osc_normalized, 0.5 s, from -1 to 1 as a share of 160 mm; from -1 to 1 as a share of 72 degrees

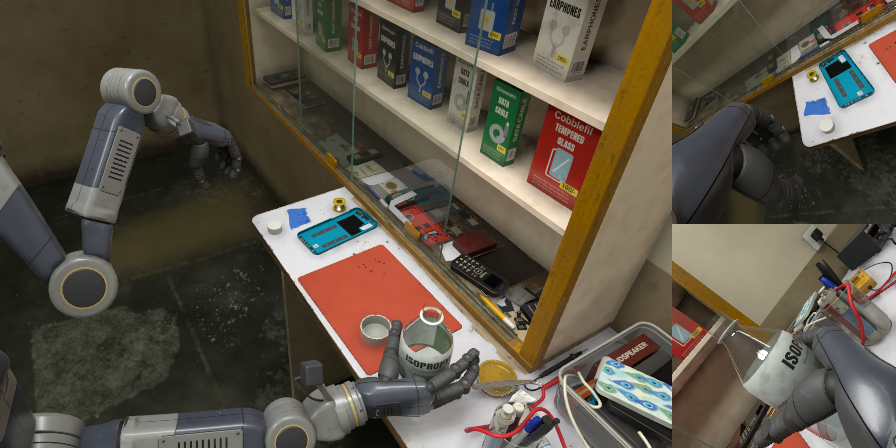R 615 -251 97, 88 48 7, 47 -88 8, 96, tips 15 -13 123, 21 105 124, 4 107 125, -12 107 122, -28 105 102. L 465 223 150, 0 0 -100, -97 -26 0, 43, tips 15 -18 124, 21 -76 125, 4 -75 125, -13 -76 122, -28 -78 109. Camera 263 -586 699, 38 67 -63, 87 -49 0

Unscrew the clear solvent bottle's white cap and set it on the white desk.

[-0.174, -0.097, -0.001, 0.000, 0.000, 0.000, -1.00, 0.000, 0.000, 0.000, 0.000, 0.000, 0.000, 0.000, 0.000, 0.000, 0.000, 0.000, 0.000, 0.000, 0.000, 0.000, -0.025, 0.009, 0.022, 0.000, 0.000, 0.000, 0.11, 0.000, 0.000, 0.000, 0.000, 0.000, 0.000, 0.000, 0.000, 0.000, 0.000, 0.000, 0.000, 0.000, 0.000, 0.000]
